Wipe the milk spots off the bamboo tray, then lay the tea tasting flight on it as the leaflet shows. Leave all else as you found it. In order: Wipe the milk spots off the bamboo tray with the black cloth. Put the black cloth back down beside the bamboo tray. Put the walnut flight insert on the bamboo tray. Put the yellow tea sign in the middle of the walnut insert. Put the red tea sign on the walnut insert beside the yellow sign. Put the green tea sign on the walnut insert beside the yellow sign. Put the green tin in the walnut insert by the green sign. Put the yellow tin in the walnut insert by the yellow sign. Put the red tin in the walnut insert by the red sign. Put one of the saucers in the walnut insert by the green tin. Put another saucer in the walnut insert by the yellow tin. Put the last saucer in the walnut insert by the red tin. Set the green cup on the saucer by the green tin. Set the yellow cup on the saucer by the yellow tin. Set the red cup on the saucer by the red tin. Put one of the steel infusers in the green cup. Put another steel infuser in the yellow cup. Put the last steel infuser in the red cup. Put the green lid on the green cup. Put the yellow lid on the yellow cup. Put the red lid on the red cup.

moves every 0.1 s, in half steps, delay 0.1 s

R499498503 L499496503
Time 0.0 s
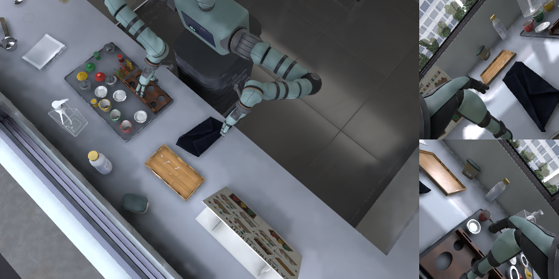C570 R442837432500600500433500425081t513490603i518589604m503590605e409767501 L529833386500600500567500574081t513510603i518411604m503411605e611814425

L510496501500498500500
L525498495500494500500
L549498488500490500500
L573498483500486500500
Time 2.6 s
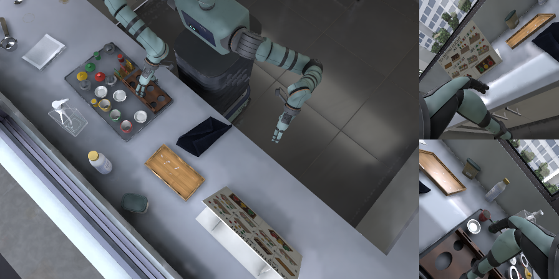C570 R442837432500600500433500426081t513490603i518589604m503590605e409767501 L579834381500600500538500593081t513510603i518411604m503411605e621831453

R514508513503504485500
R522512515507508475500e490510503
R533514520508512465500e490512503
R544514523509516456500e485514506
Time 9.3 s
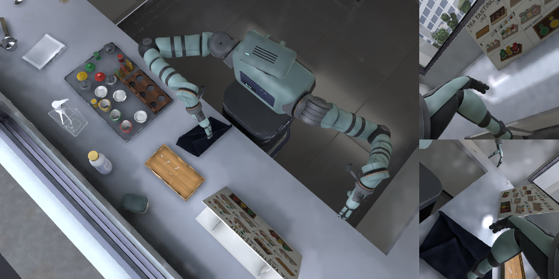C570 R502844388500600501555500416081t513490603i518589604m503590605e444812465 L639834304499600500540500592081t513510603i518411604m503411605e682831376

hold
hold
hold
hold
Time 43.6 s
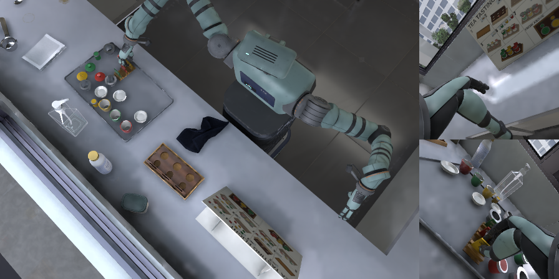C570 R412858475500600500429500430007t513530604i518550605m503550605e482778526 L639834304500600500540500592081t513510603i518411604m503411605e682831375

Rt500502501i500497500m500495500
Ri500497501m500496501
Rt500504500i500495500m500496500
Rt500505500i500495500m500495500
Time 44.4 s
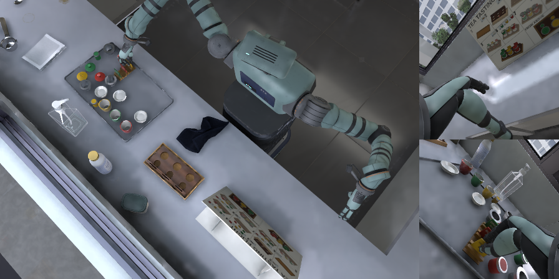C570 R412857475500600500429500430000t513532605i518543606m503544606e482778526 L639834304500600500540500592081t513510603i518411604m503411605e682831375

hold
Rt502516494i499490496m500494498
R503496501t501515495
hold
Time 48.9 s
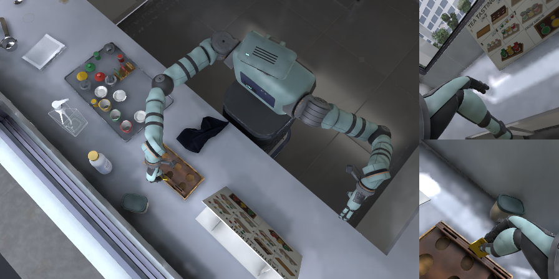C570 R459848334536593510437532429000t512534605i517544606m503544606e460811421 L639834304500600500540500592081t513510603i518411604m503411605e682831375

hold
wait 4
R500498504
R500502504499502503500
R500502504498502504500
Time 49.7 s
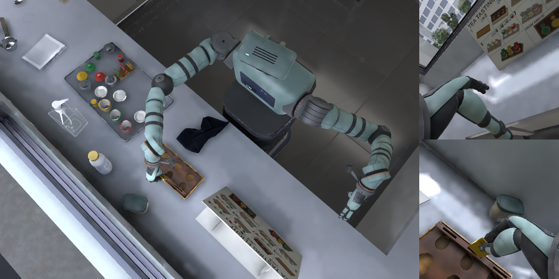C570 R458848335536593510437532429000t512534605i517544606m503544606e460811422 L639834304500600500540500592081t513510603i518411604m503411605e682831375

R500502504
R499504503
R497504502
R496504500
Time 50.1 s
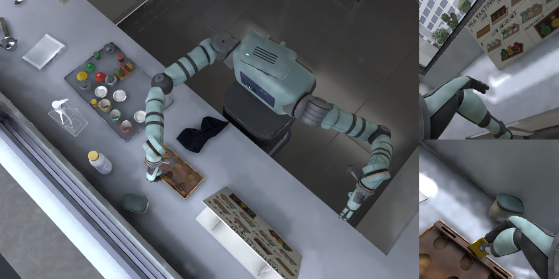C570 R458849335534594509436530429000t513534605i517544606m503544606e459811422 L639834304500600500540500592081t513510603i518411604m503411605e682831375

R497504499
R497504499
R496502500498500504500
R496500505492500507500
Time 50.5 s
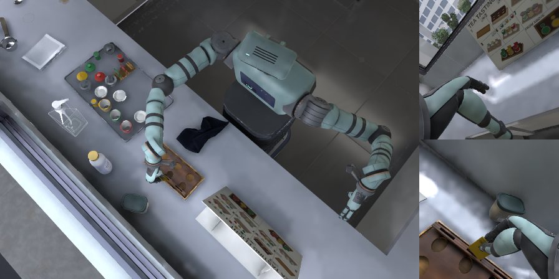C570 R458850334534593509436530429000t513534605i517545606m503544605e460812421 L639834304500600500540500592081t513510603i518411604m503411605e682831375

R501500513487500513500
R506500517482500516500
R508500516484500517500
R509502515486498516500
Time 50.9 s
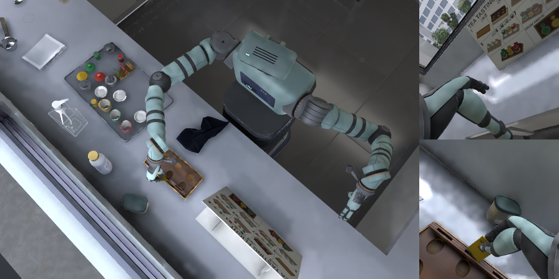C570 R457850335526597500434518427000t514535605i517545606m503544605e456813427 L639834304500600500540500592081t513510603i518411604m503411605e682831375

R509504515487498517500
R498498501502500499500t500513494i500487494
hold
hold
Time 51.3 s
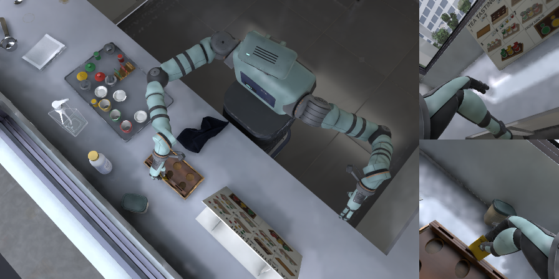C570 R458849336519598494433508426000t514535604i517546606m503544606e455814430 L639834304500600500540500592081t513510603i518411604m503411605e682831375

Ri498489495
hold
hold
hold
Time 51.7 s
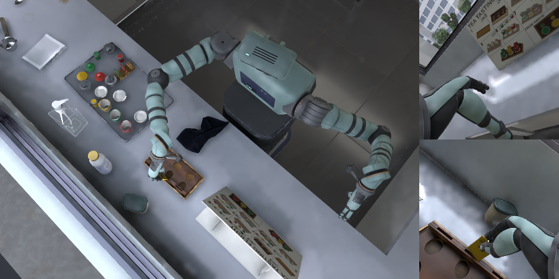C570 R458850336521598496434511426000t514535604i517545606m503544606e455814429 L639834304500600500540500592081t513510603i518411604m503411605e682831375

R499498503
hold
hold
R502490503498496497500
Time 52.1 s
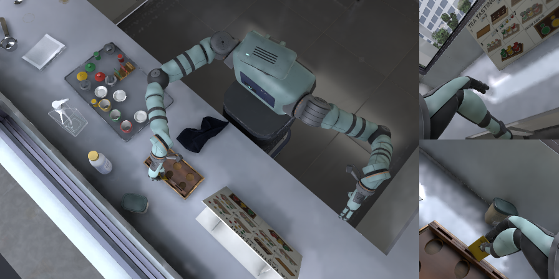C570 R458850336521598496434511426000t514535604i517545606m503544606e455814429 L639834304500600500540500592081t513510603i518411604m503411605e682831375

R502484503494494494500t499513495i500487495
R501486502492492495500
R501492502492492495500
Ri499490496
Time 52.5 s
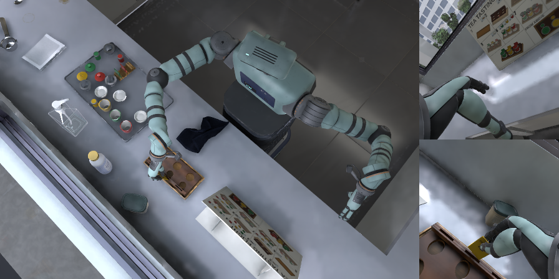C570 R458848335523597494437510423000t513534604i518545606m503544606e454814430 L639834304500600500540500592081t513510603i518411604m503411605e682831375

hold
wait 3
R502498503
hold
hold
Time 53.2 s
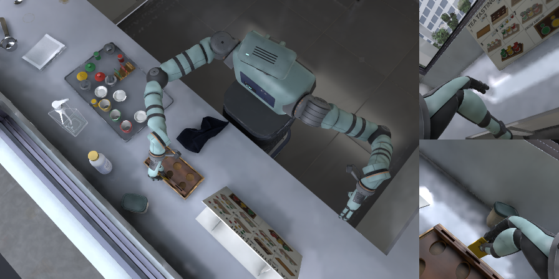C570 R459848335525596492438510422000t513534604i519544606m503544606e454815431 L639834304500600500540500592081t513510603i518411604m503411605e682831375

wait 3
Rt501514494m500493496
hold
hold
R499498503505502497500
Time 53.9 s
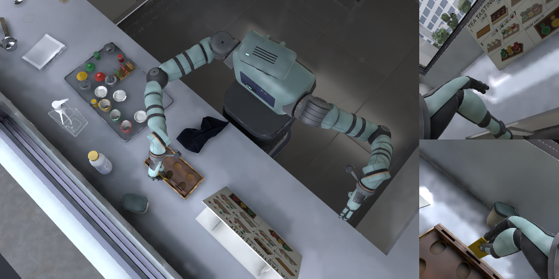C570 R459848335525597492438510422000t513533604i519544606m503544605e454815431 L639834304500600500540500592081t513510603i518411604m503411605e682831375

R497500502513508494500
R497500502517512494500
R498498501519512493500
R497500502515510493500
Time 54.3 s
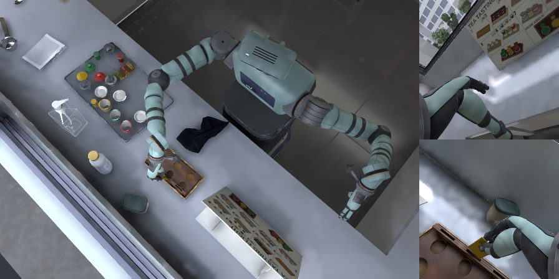C570 R458848335529596500434520427000t513533604i519544606m502544605e456813428 L639834304500600500540500592081t513510603i518411604m503411605e682831375

R499500503
R498502504
R497504502500500500500
R497504499
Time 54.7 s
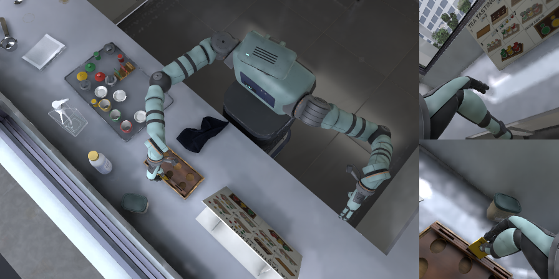C570 R458849335531595504433525430000t513533604i519544606m502544605e458812425 L639834304500600500540500592081t513510603i518411604m503411605e682831375

R496502498
R496500498
R496500500498500504500
R499498505492500507500
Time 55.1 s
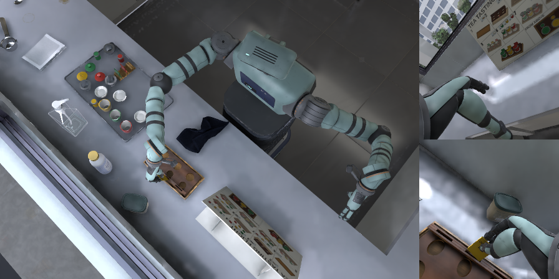C570 R457850334531595504433525430000t513533604i519544606m502544605e458812424 L639834304500600500540500592081t513510603i518411604m503411605e682831375

R502498511485500514500
R507498515482500516500
R508498516483500518500
R508500514484500517500
